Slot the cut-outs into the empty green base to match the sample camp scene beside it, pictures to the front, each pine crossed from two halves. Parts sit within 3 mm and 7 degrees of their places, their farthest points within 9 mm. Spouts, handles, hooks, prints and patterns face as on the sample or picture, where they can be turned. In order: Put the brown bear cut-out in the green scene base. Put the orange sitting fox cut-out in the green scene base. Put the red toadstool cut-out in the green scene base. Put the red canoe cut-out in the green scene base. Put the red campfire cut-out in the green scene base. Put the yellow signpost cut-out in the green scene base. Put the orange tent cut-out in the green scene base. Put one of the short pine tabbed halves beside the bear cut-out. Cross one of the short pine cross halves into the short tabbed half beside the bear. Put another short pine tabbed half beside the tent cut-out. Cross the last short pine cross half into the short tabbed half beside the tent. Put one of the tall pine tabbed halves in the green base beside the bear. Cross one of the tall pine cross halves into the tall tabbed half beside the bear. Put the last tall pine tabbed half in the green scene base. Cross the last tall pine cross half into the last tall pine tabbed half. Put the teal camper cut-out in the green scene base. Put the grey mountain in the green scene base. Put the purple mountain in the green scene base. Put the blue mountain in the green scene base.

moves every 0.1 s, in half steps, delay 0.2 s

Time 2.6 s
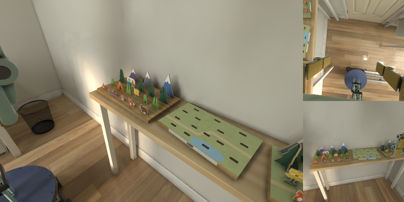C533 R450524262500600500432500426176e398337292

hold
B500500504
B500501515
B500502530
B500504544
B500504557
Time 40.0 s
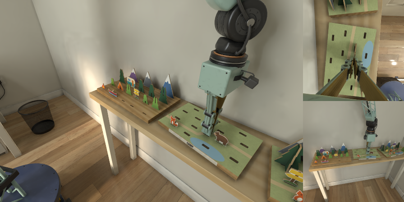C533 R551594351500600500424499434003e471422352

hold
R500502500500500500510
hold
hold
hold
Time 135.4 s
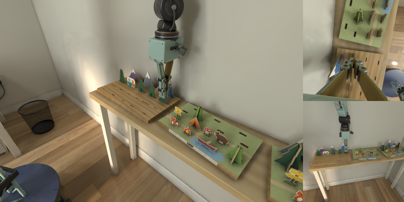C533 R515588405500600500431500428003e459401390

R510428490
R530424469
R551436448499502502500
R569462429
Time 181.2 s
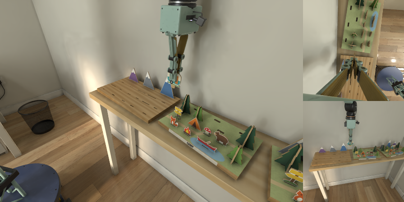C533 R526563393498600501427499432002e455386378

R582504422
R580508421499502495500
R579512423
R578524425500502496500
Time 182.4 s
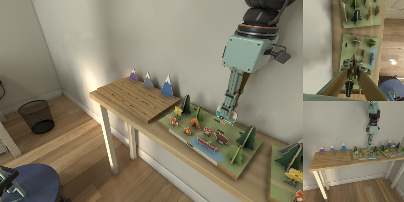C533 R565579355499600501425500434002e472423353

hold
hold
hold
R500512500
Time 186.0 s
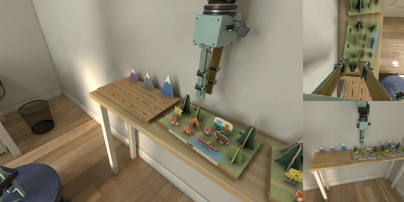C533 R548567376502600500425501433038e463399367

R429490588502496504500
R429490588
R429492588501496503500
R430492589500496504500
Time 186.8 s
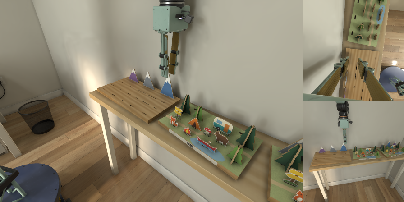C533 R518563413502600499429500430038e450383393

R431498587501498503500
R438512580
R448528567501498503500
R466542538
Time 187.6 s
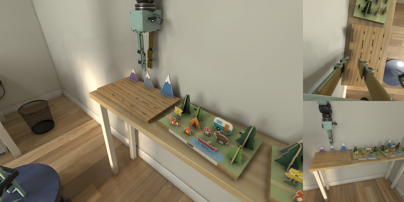C533 R495569441501600499431500428038e440383415

hold
R500500500
hold
hold
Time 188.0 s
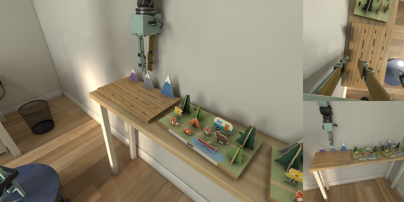C533 R495571441500600500431500428038e442385415

hold
R500512500
R500526500
R500544500
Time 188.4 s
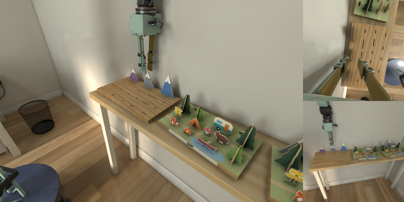C533 R495571441500600500431500428038e442384414

R501550498
R499552497
R498546499
R498532499
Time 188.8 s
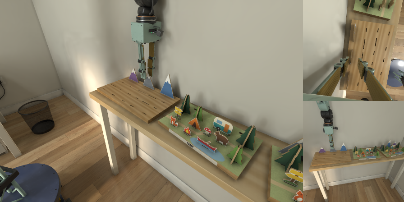C533 R495580441500600500431500428038e445391416

R502518501
R500506500
R500502500
hold
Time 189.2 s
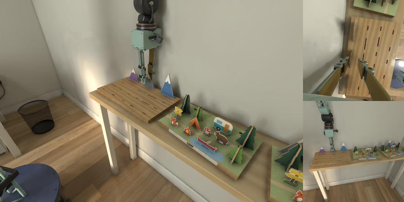C533 R495586440500600500431500428038e447396417

hold
R500502500502498501462
hold
R500500500500500500500
hold
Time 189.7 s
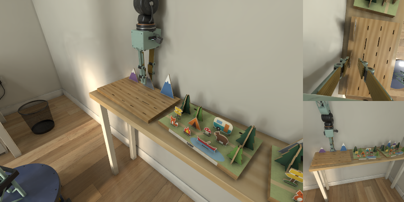C533 R495586440500600500431500428038e447396417

hold
hold
hold
hold
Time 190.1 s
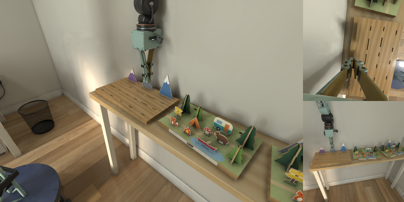C533 R495586441500600500431500427003e447396417

hold
hold
hold
R498490496
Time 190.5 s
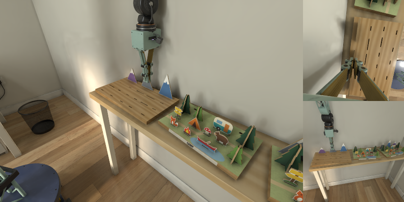C533 R495586441501600501431501428002e447396417

R498476496
R498452496
R502432497
R509412492
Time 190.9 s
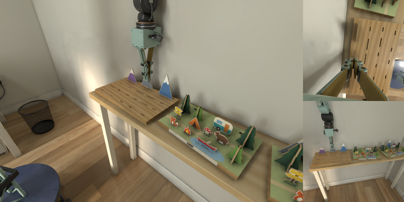C533 R495583440501600501431501428002e447395416

R519404483
R532406468
R547414458499502502500
R560432447501504503500
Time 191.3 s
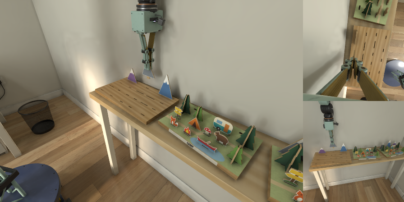C533 R498565438501600500431501428002e441382412

R568450438
R577468431500504500500
R579482428499504497500
R581492424499506497500
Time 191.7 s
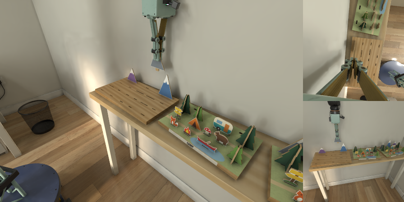C533 R510552426499600501430500429002e441375401

R582500425
R581508427499504497500
R579516428499504497500
R578524429499506495500
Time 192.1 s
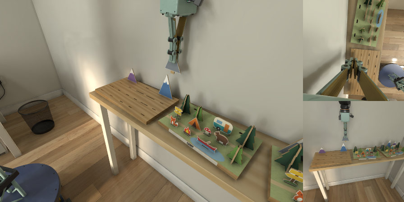C533 R527550411499600501428500431002e448379389

R576536433
R570554439
R561568445500502496500
R543580462
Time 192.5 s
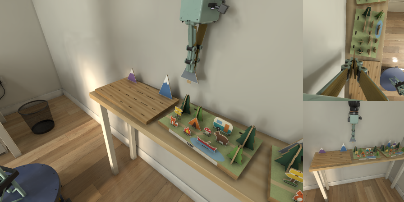C533 R543556397499600501425500433002e456390380

R526582478
R512568491
R503548499
R499528502
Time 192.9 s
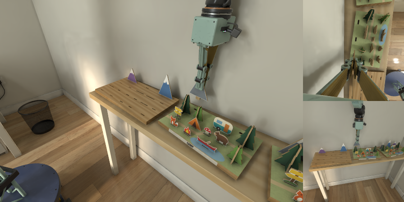C533 R551572389499600502425501434002e465406374

R498516503
hold
hold
R500500500
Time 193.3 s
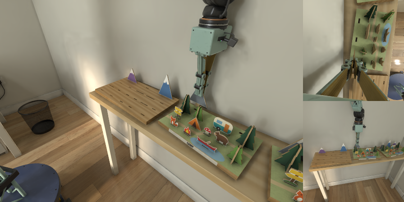C533 R551577389501600502425502434002e466410375

hold
R500504500
R499512497
R500522496
R499528497
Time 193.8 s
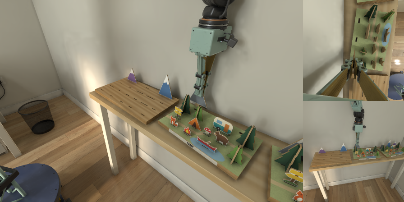C533 R551577389501600502425502434002e466411375

R500530500
R502526501
R502522501
R500524500
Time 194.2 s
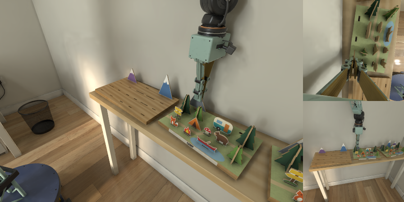C533 R551583389501600502425502434002e468415375

R500526500
R500516500
R500510500
hold
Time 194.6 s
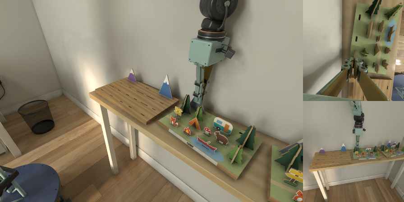C533 R551586389501600502425502434002e468418375

hold
R500514500
R500520500
R500526500
R498530499
hold
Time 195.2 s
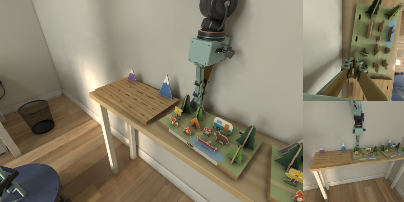C533 R551586389501600501425502434002e468418375

hold
R498520499
R498512499
R498510499
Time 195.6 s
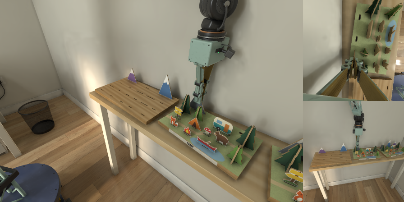C533 R551586389501600502425502434002e468418375

hold
hold
R500518500
R500528500
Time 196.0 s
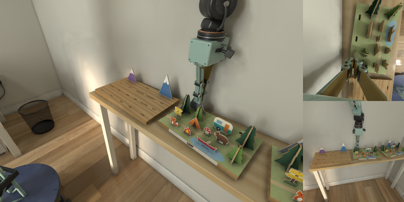C533 R551586389501600502425502434002e468417375

R500534500
R500540500
R498542499
R498540499
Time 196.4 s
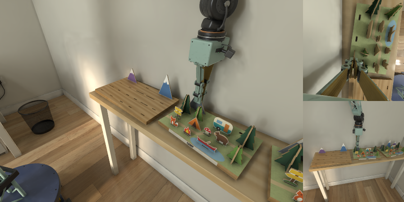C533 R551586389501600501425501434002e468418375

R498524499
R498510499
R498506499
hold
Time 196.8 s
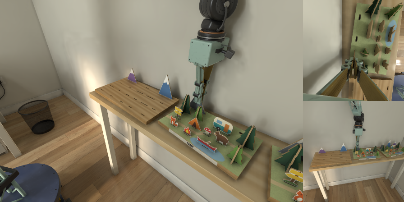C533 R551586389501600501425502434002e468418375

hold
R500516500
R500524500
R500532500
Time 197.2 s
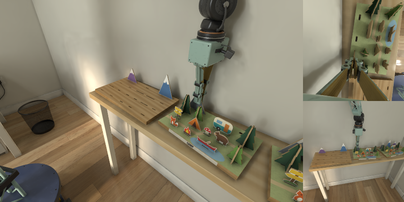C533 R551586389501600502425502434002e468417375

R500538500
R498540499
R498538499
R498524499
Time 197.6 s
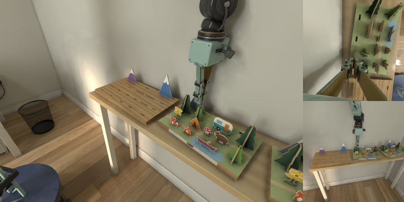C533 R551586389501600501425501434002e469418375

R498508499
R498506499
hold
hold
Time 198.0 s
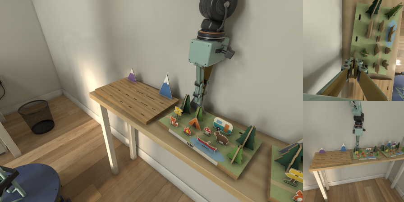C533 R551586389501600501425502434002e468418375

R500506500499500502510
hold
hold
hold
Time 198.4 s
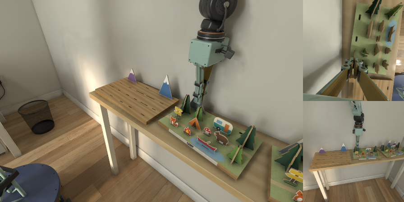C533 R551586389501600501425502434002e468418375

hold
R500498500
hold
hold
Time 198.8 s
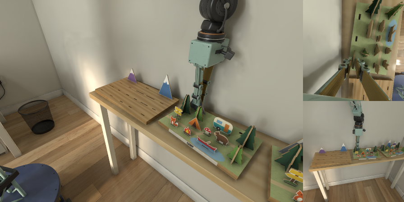C533 R551587389501600501425501434016e469418375

R500490500
R500476500
R500450500
R498430499
R496408502
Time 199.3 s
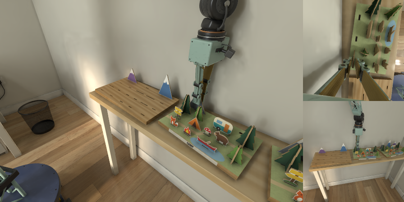C533 R551584389501600501425501434016e468416375

R490396506
R476398521
R457412538
R439440557
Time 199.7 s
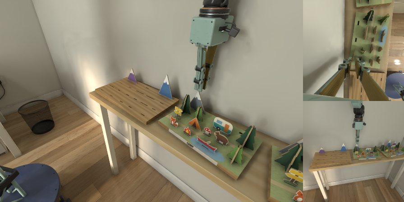C533 R550567389502600501425502434016e463402375

R427464566499498502500
R420490574
R417504577501498503500
R418512578500496504500
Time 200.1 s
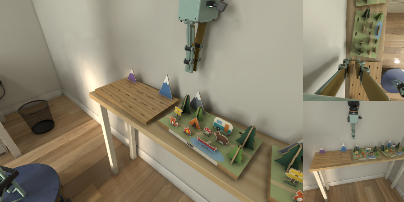C533 R539553400503600501425503434016e454386381

R418514578
R418514578501496503500
R418514578
R418514575501496503500
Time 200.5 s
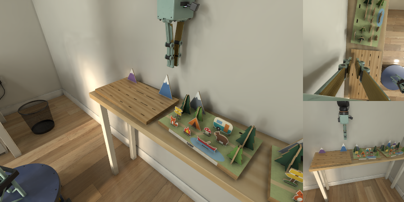C533 R522554415502600501427502432016e447379392

R419514576502496504500
R419514576502496504500
R419512576
R419512576501498503500
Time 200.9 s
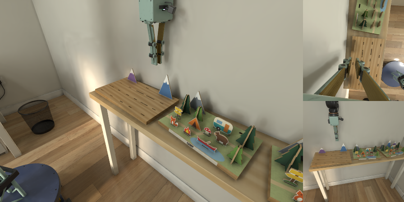C533 R505557431503600501428503430016e441376404

R419514576502496501500
R419518576
R420522574
R429532567501498503500
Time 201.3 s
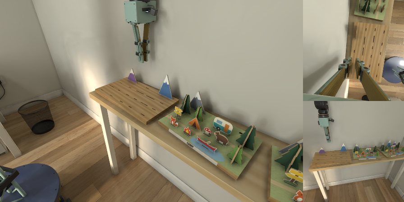C533 R488560447503600501430503429016e433374417

R443544555
R467550534
R488544514
R499530502
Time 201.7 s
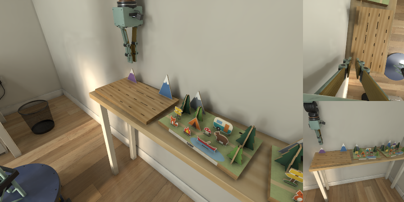C533 R473566461503600501431502428016e427377430

R500518500
hold
hold
hold
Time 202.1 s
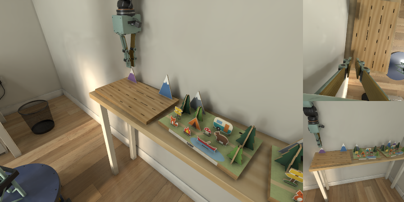C533 R471573463502600501431502428016e429382433

hold
R500512500
R500526500
R502544501
